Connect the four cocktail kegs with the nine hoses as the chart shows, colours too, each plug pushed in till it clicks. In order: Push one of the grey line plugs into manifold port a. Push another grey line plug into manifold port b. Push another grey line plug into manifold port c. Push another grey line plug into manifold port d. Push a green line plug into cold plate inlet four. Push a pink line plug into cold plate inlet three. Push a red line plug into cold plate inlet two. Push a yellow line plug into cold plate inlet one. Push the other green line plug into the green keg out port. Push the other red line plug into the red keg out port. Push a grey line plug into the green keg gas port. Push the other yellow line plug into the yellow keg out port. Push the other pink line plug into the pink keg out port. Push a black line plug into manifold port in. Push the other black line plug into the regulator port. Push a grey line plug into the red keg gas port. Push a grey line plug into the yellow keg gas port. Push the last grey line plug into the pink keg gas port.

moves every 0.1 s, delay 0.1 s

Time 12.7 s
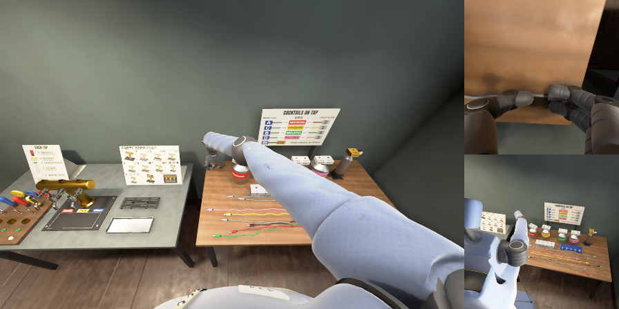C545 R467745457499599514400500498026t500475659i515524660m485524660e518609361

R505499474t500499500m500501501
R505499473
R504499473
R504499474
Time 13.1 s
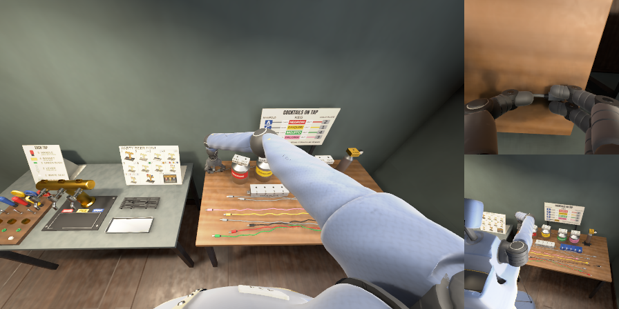C545 R468745447499599515400500498027t500475658i515524660m485524660e536604368

R503497478
R502486487
R500476495499498500500
R499478499498487498500
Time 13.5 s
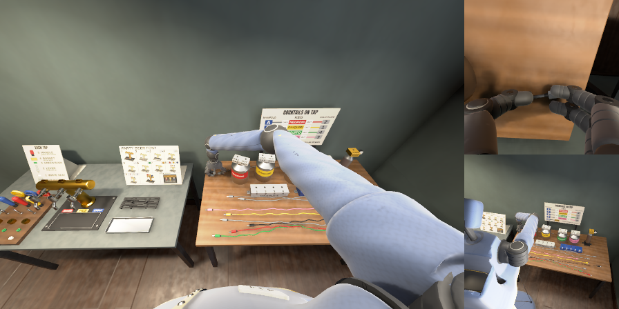C545 R470743440499599515400500498027t500474659i515524660m485524660e546601371

R499487499498476496500e486484504
R498492500498471496500e483485503
R498494499497470496500
R499494499497470496500
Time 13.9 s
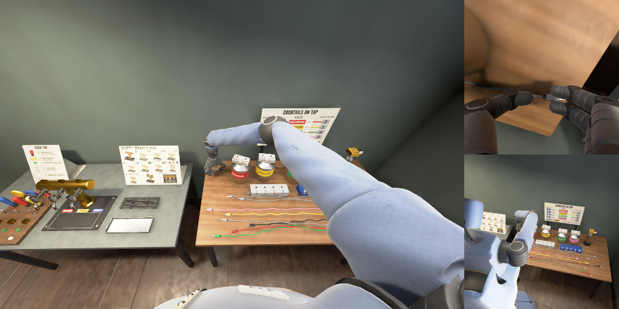C545 R470736440499599512407504462027t500474659i515524660m485524660e545593373

R499495499498470497500
R498495500498470497500
R498495499498470497500
R498495499498470498500e487497499
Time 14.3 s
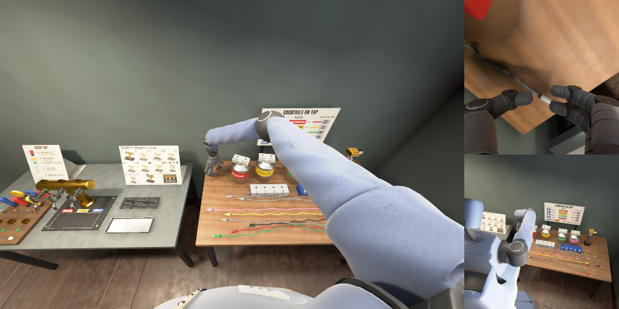C545 R469735440500600508430506429027t500474659i515524660m485524660e540588373

R498495500498470498500e491505497
R498496499498470498500e491509497
R497496499497470498500e489510495
R497496500498470498500e488510496
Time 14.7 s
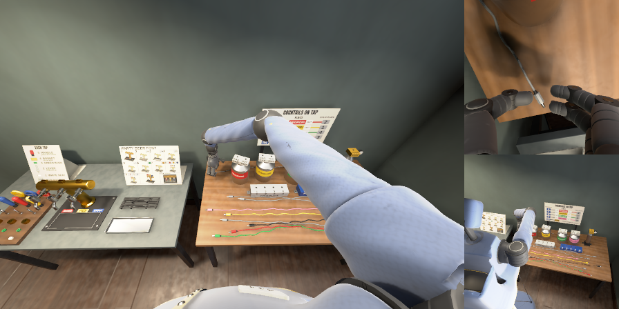C545 R469734440500600504475504403027t500474659i515524660m485524660e538587373

R496497499498470499500e486508496
R496497499498470499500e484507496
R495497499498472499500e485508494
R497498499499483500500
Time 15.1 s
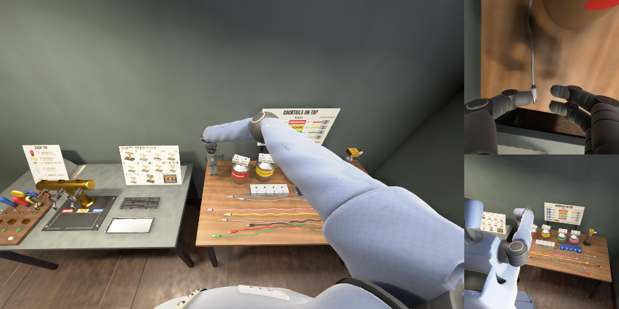C545 R467733440500600501520501402027t500474659i515524660m485524660e534588372

R498498499500494500500
R500499499
hold
hold
hold
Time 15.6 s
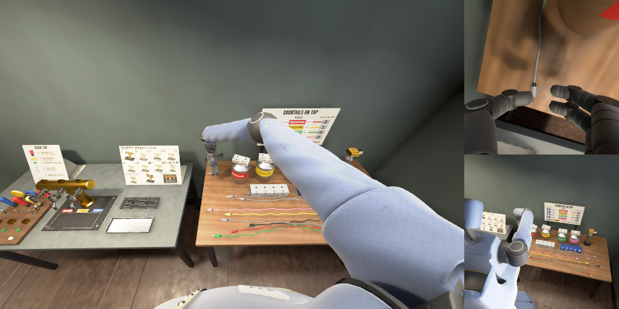C545 R467733440500600500530500405027t500474659i515524660m485524660e533588372

R498508504500501500500
R496519509499503500500
R496525509499504499500e459543476
R498524507501504499500e460543474
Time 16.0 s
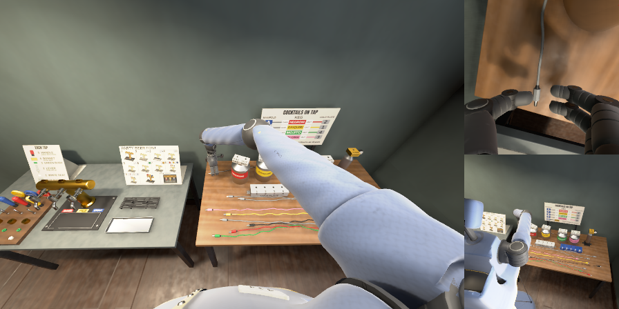C545 R466737442500600499528499404027t500474659i515524660m485524660e527594369

R500520502501503500500e467535477
R500513499
hold
R500500498
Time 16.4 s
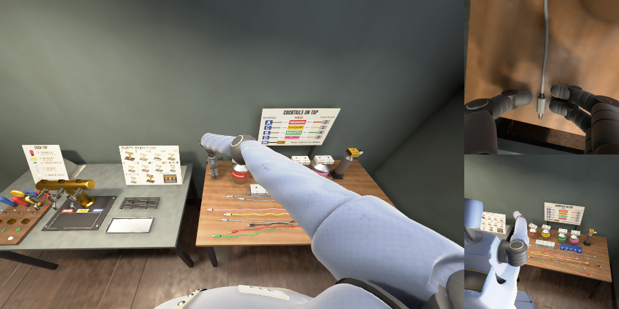C545 R465747445500600499524499403027t500474658i515524660m485524660e516607361

hold
hold
hold
Rt500504500i500496500m500496500
Rt500505500i500495500m500495500
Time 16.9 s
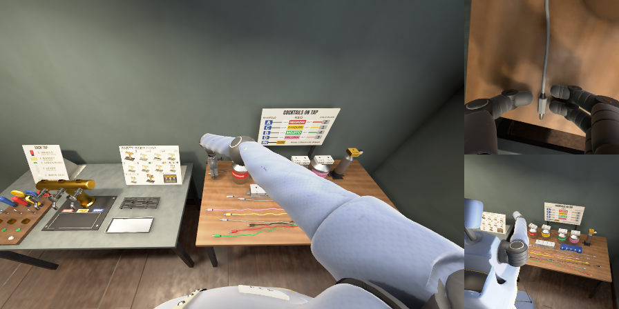C545 R465747445500600499524499403027t500474658i515524660m485524660e515608361

hold
Rt500503500i500495500m500495500
Rt500503500i500495500m500495500
Rm500495500
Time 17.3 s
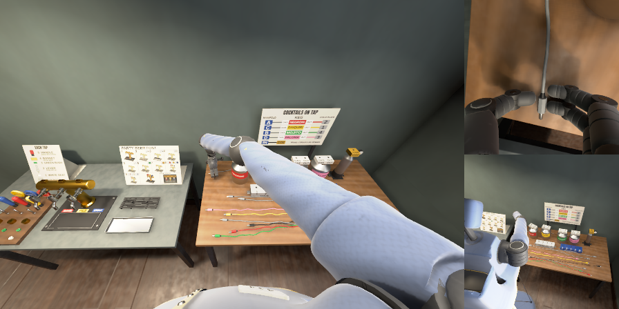C545 R465747445500600499524499403018t500479658i515519660m485519660e515608361

Rt500503500i500495500m500495500
Rt500503500i500495500m500499500
Rt500498500m500501500
Rt500498500i500495500
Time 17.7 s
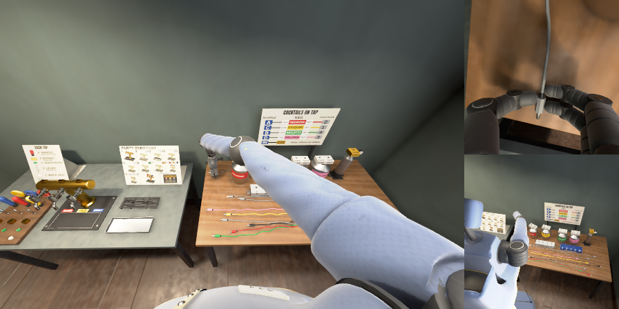C545 R465747445500600499524500403011t500481659i515513660m485515660e515608361

Ri500495500
Ri500495500
Ri500495500
Ri500495500
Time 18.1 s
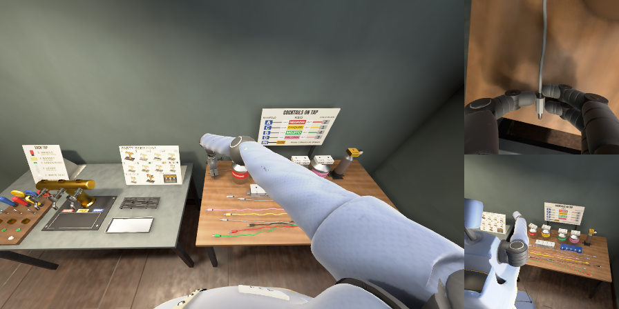C545 R465747445500600499524499403011t500479658i515509660m485516660e515608361

Ri500495500
Rt500505499i500498499m500497499
Rt500512495i500493496m500492497
Rt500518491i500489492m500487494
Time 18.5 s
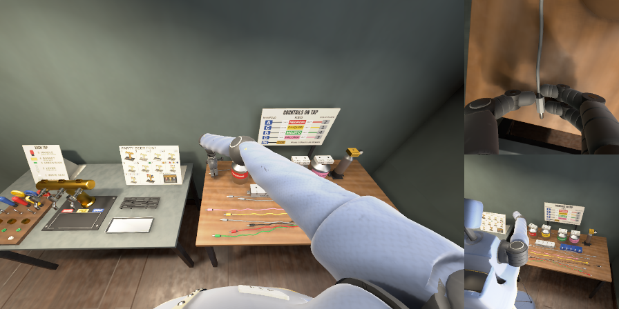C545 R465747445500600499524500403010t500480659i515507660m485516660e515608361

R501498496t500518490i500487492m500486493
R501493496
R501486497t500515492m500488494
R501479498t500512494i500490495m500490496
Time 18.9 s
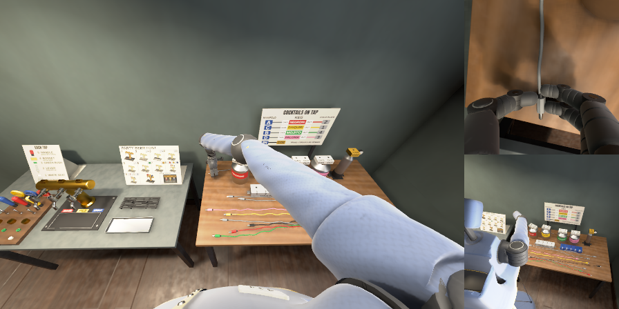C545 R465745445500600500524500403006t500483658i515507660m485515660e517606362

R501478496
R501484497t500513493i500489494m500489495
hold
hold
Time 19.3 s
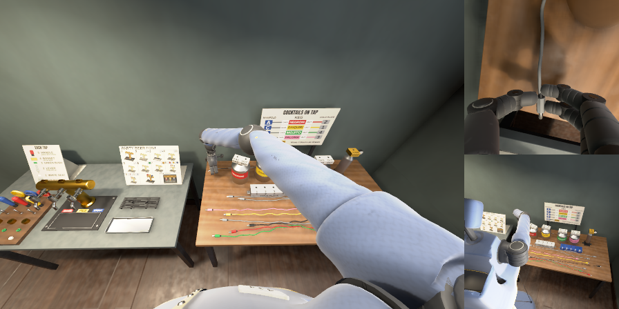C545 R465739445500600500524500403006t500482658i515507661m485515660e524599367

hold
hold
hold
hold
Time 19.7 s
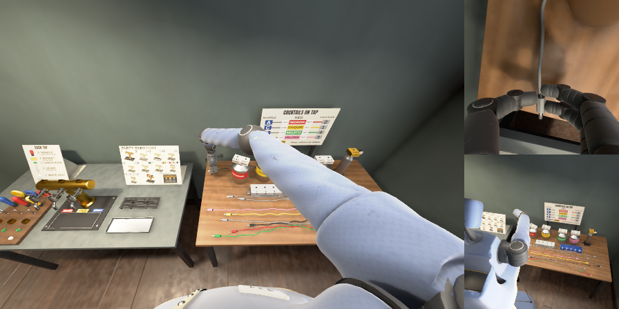C545 R465739445500600499524500403006t500482658i515507661m485515660e524599367

hold
R501498497
hold
hold
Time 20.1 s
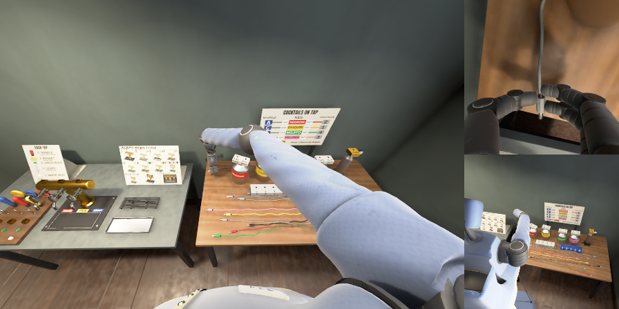C545 R466739444500600499524500403006t500483658i515507661m485515660e524599367

hold
R500486497500501501500
R500471497501501503500
R502457498501501505500i500488493
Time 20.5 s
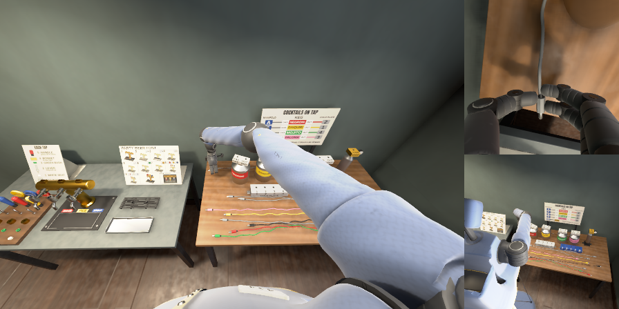C545 R466735444499600500524500403006t500483658i515507661m485515660e527597368

R502450497500502506500
R501445496500502507500t500515492i500487492m500488494
R500444495501502508500t500516491i500485491m500486493
R500444495501503509500t500517490
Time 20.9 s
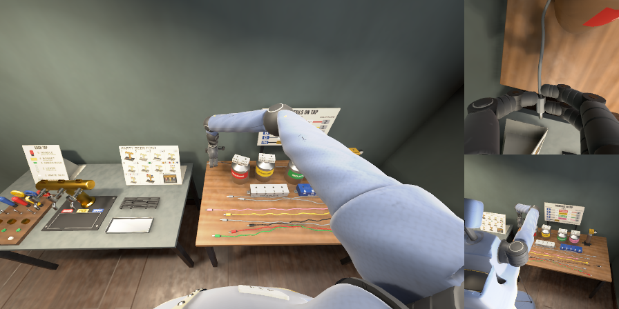C545 R466717443491600502521504402006t500483658i515507661m485515660e547582375

R500444495500503509500
R501444495500502509500e537474503
R501444495500502509500
R500444495500503509500
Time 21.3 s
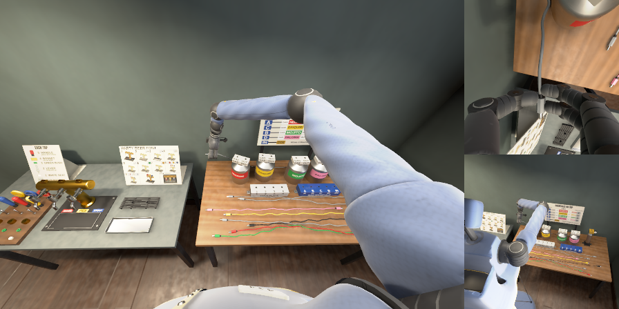C545 R466690442477597505516509402006t500483658i515507661m485515660e568569378

R500445494500503509500
R500444494500503509500
R500444495501503509500
R500443495501503509500
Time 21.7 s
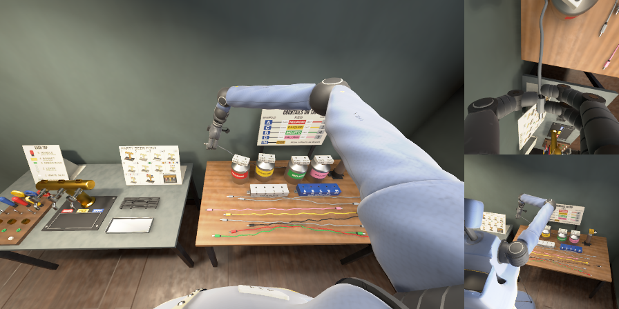C545 R466666440465593508510512401006t500483658i515507661m485515660e584560376

R500445495500503509500
R500444496500503509500e527486493
R499445495500503509500e525484492
R499445494499502508500
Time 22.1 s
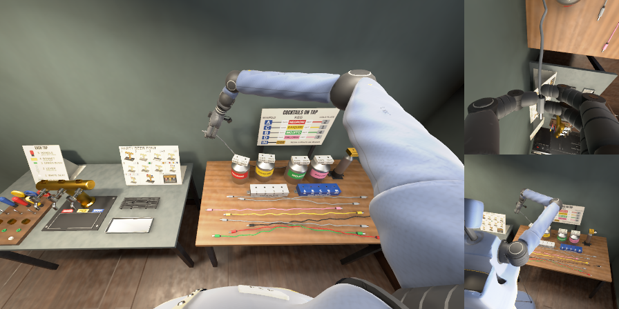C545 R466642439453588511503514401006t500483658i515507661m485515660e598553373

R500444495499502508500
R500442496499503508500
R500446494499502508500
R499445495499502508500
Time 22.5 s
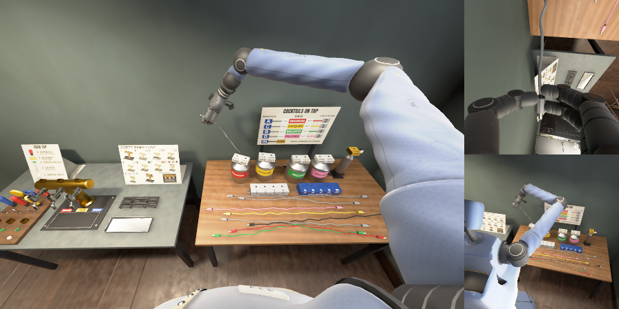C545 R466619437445583512497513401006t500483658i515507661m485515660e608545370

R499445495499502508500e514488494
R499445495499502507500e513486494
R499445493498502507500e511487494
R498448487498501507500e510491494
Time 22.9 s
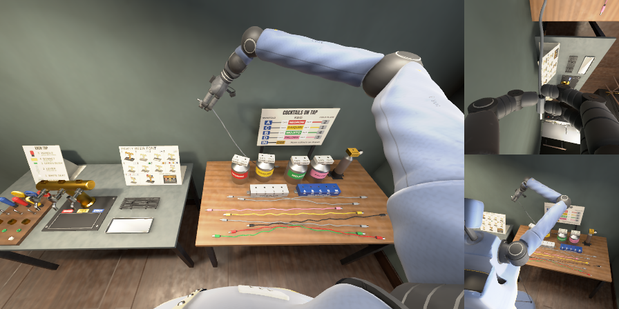C545 R466594435435575514492511401005t500483658i515507661m485515660e614541367

R497449482498501506500e513491493
R496455471498501506500e515493492
R493460462498501506500
R493465456498501505500
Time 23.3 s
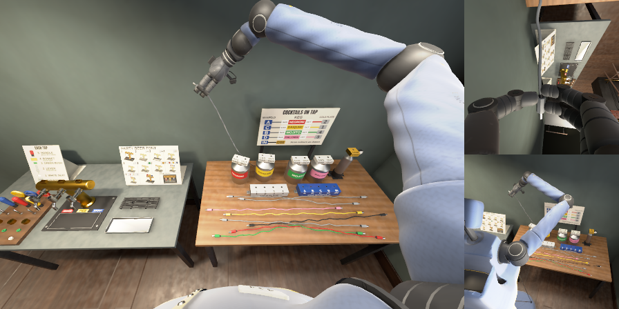C545 R465576428430570513489508401005t500483658i515507661m485515660e620536363

R492471453497500505500
R491476451497500505500
R491479449497500504500e514501493
R491481448498499504500e513500493
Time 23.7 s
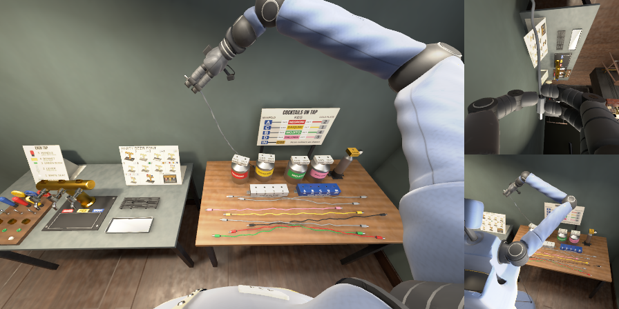C545 R463563409425565512487504401005t500483658i515507661m485515660e626535361

R491483448498499503500e510501495
R492485452e507497496
R492487458499499501500
R493490467
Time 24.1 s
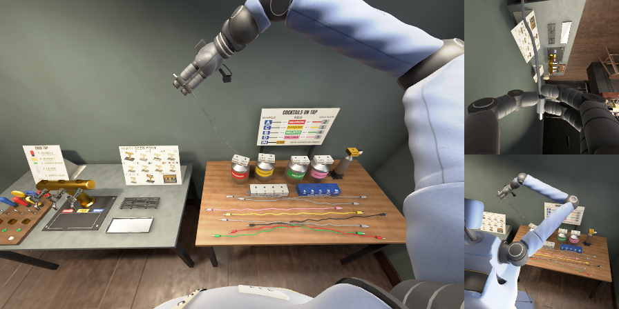C545 R459555385422562511486501401005t500483658i515507661m485515660e629533358

R494493476
R497496487
hold
R499498498
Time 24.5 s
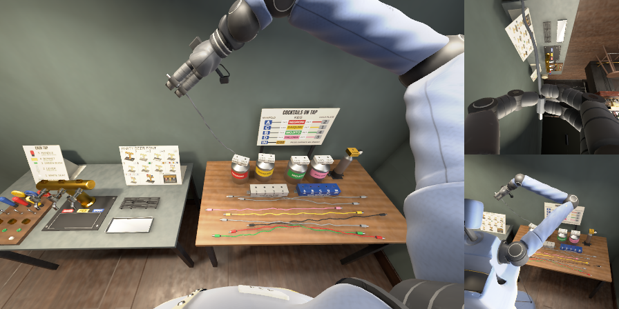C545 R458553377422561510487500401005t500483658i515507661m485515660e629531358

hold
hold
hold
hold
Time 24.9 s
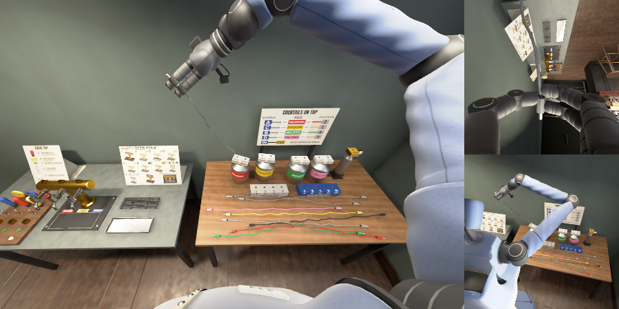C545 R458552377422561510487500401005t500483658i515507661m485515660e629531358

hold
R497499499
hold
hold
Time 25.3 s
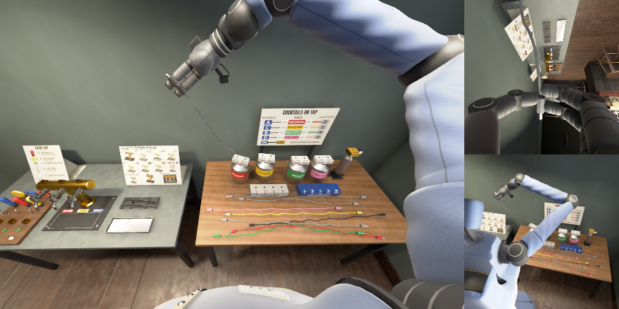C545 R458552377422561510487500401005t500483658i515507661m485515660e628531358

hold
hold
hold
hold
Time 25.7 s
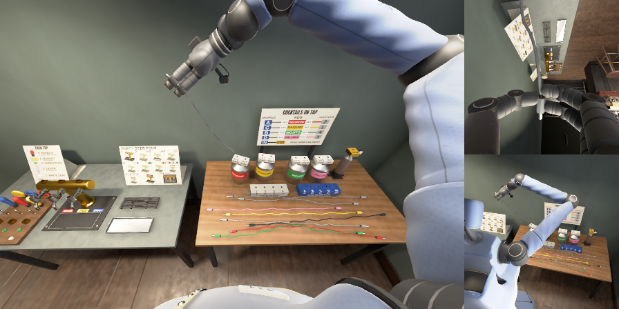C545 R458552377422561510487500401005t500483658i515507661m485515660e628531358

hold
hold
hold
hold
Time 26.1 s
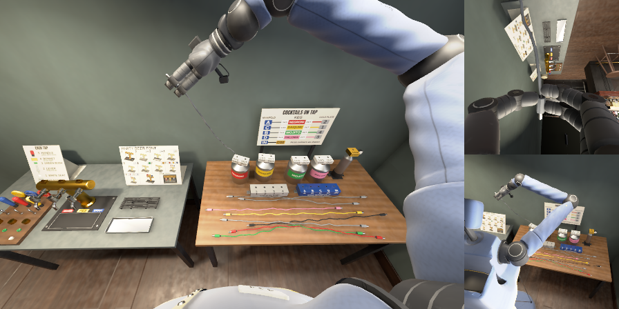C545 R458552377422561510487500401005t500483658i515507661m485515660e628531358

hold
hold
hold
hold
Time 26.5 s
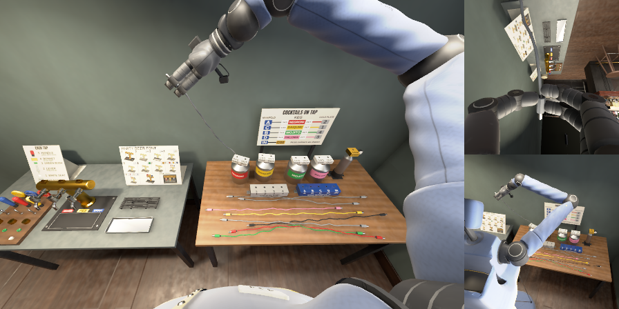C545 R458552377422561510487500401005t500483658i515507661m485515660e628531358

hold
hold
hold
hold
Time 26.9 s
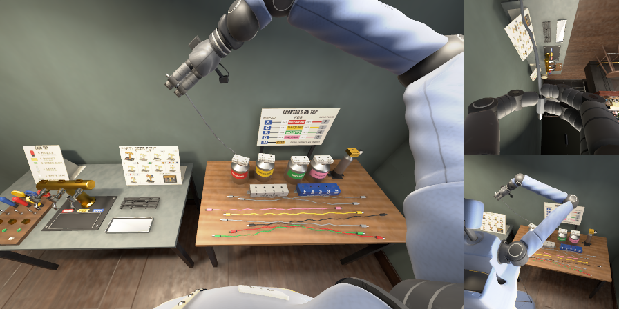C545 R458552377422561510487500401005t500483658i515507661m485515660e628531358

hold
hold
hold
hold
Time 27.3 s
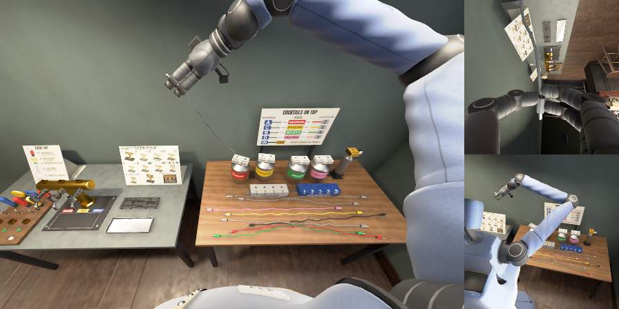C545 R458552377422561510487500401005t500483658i515507661m485515660e628531358

hold
hold
hold
hold
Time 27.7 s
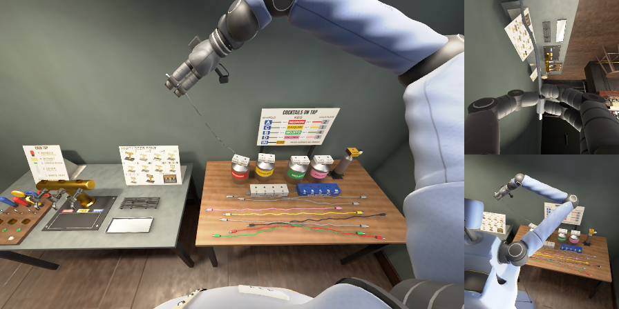C545 R458552377422561510487500401005t500483658i515507661m485515660e628531358

hold
hold
hold
hold
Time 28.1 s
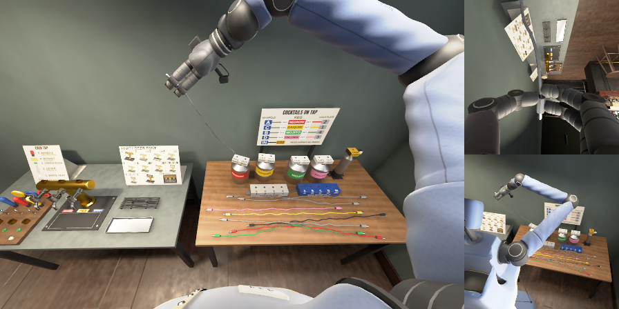C545 R458552377422561510487500401005t500483658i515507661m485515660e628531358

hold
hold
hold
hold
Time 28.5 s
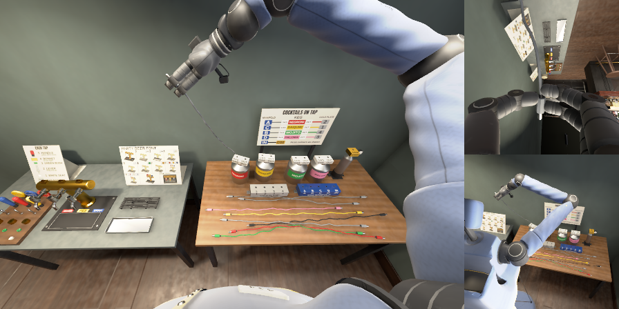C545 R458552377422561510487500401005t500483658i515507661m485515660e628531358

hold
hold
hold
R491497506
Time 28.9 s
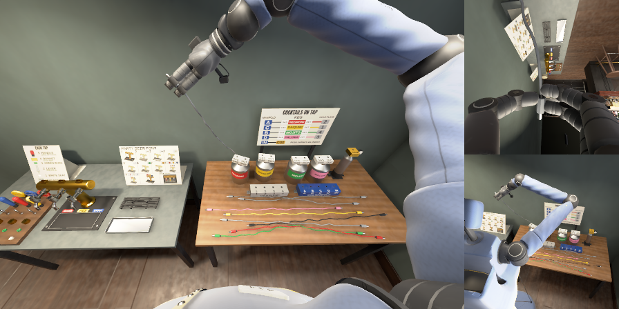C545 R458552377422561510487500401005t500483658i515507661m485515660e628531358

R482496514
R475495521
R472494524
R471493525e475494510
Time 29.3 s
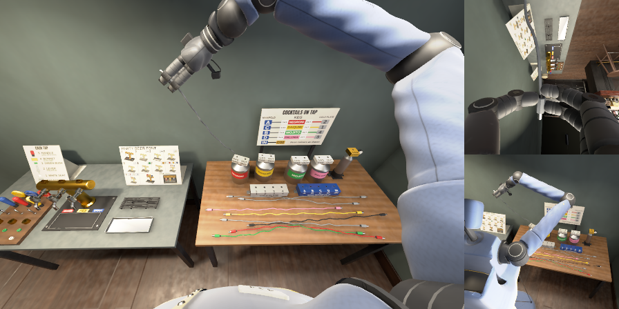C545 R450551384422561509488500401005t500484658i515507661m485515660e621530362

R471493524
R472492524
R472493524
R471494524
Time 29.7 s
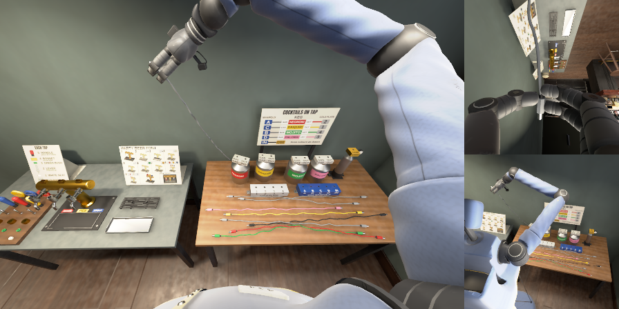C545 R438548396422562509488499401005t500484658i515507661m485514660e609527366

R472494523
R477494519
R484495513
R492497505
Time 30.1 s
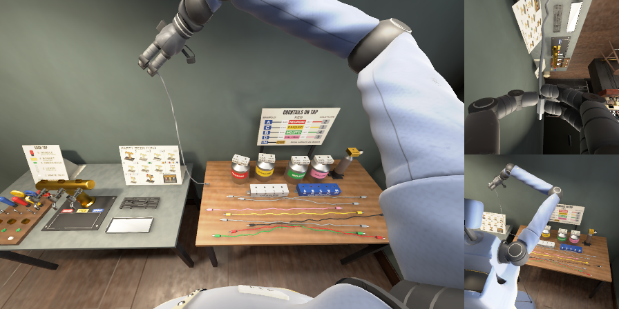C545 R428546405422562509488499401005t500484658i515507661m485514660e597525370

R497498500t500515491
Rt500512494i500488493m500490495
hold
hold
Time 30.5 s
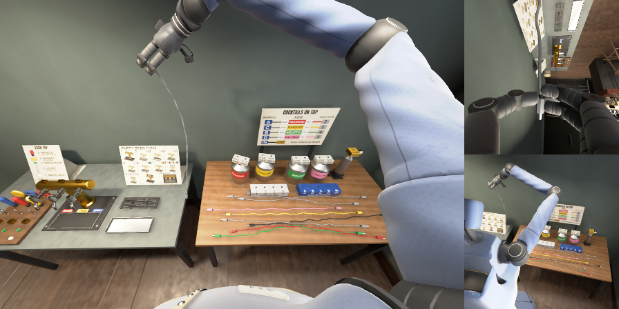C545 R427546406422561510487500401005t500483658i515507661m485515660e595525370

hold
hold
hold
hold
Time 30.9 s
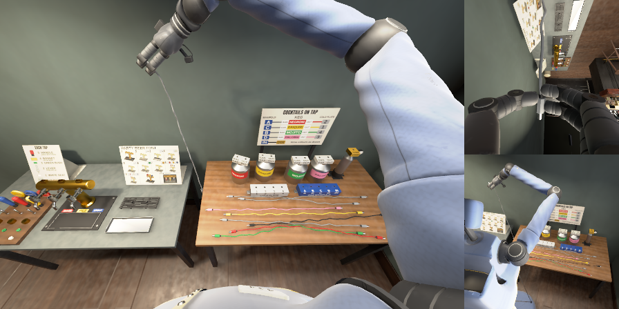C545 R426546406422561510487500401005t500483659i515507661m485514660e595525370

hold
hold
hold
hold
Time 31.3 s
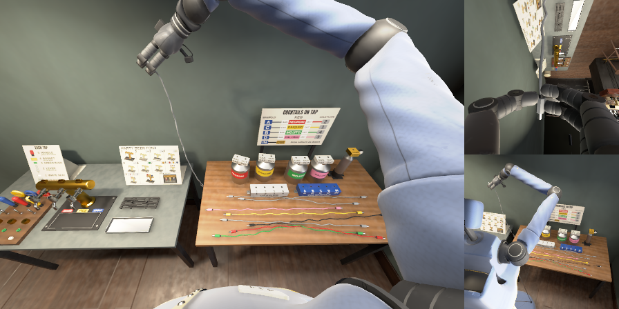C545 R426546406422561510487500401005t500483659i515507661m485514660e595525370

hold
hold
hold
hold
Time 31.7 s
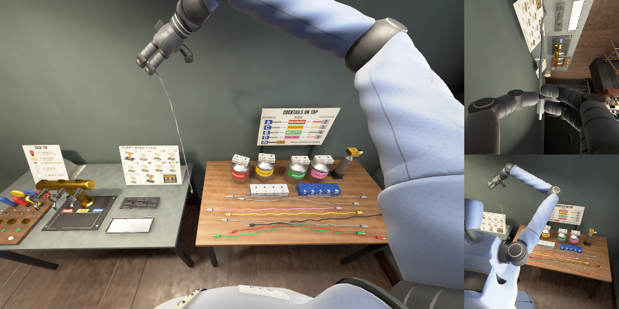C545 R426546406422561510487500401005t500483659i515507661m485514660e595525370

hold
hold
hold
hold
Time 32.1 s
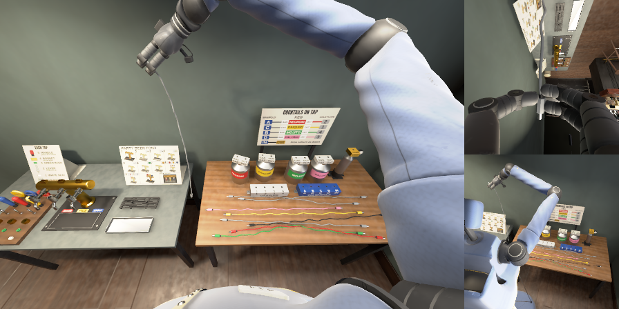C545 R426546406422561510487500401005t500483659i515507661m485514660e595525370

hold
hold
hold
hold
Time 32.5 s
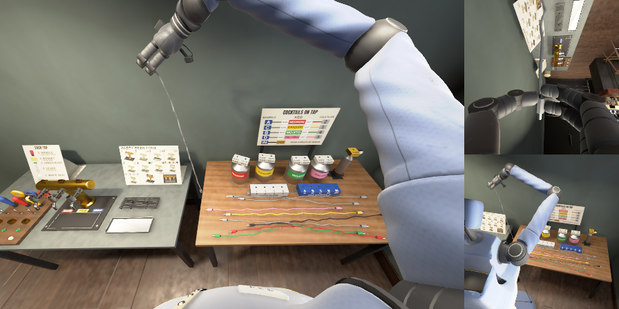C545 R426546406422561510487500401005t500483659i515507661m485514660e595525370

hold
hold
hold
hold
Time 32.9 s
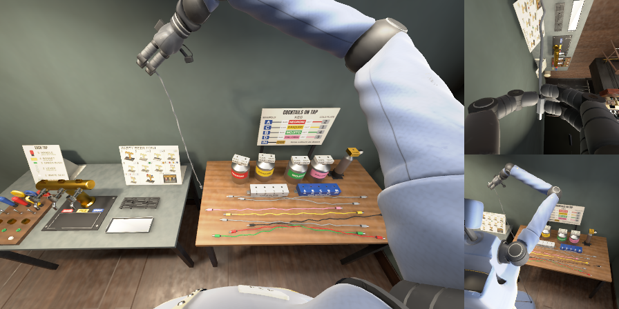C545 R426546406422561510487500401005t500483659i515507661m485514660e595525370

hold
hold
hold
hold
